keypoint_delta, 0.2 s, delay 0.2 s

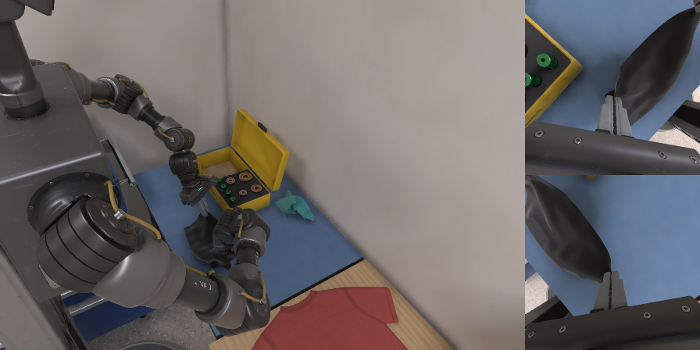R -63 981 763, 2 95 31, 100 -4 8, 1. L -174 981 941, 29 95 -13, -48 3 -88, 2. Base. Camera 1072, 2 65 76, 100 -3 0

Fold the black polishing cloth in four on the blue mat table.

R511484488501494515492494516 L503484504512493492510493483
